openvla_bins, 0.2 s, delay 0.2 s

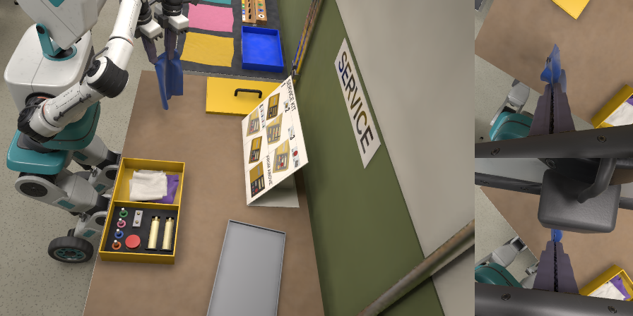R -295 -347 1310, 2 52 85, 70 60 -38, 2. L -247 -374 1359, -18 66 73, 69 61 -38, 2. Base. Camera 1131, 13 -63 -77

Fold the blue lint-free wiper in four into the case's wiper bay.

124 135 137 128 128 128 1 123 135 137 128 128 128 3 128 128 128
